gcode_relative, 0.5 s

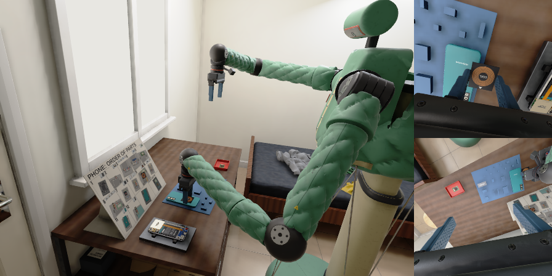R 681 82 504, 0 0 -100, 0 100 0, 110. L 674 363 69, 0 0 -100, -11 99 0, 47. Camera 262 1160 720, 36 -86 -36, -91 -41 6

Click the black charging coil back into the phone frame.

T1 G91 G1 X0.0 Y-0.1 Z0.0
T2 G91 G1 X-11.0 Y117.1 Z-1.0 A0.1 B0.2 C1.0 S31.4
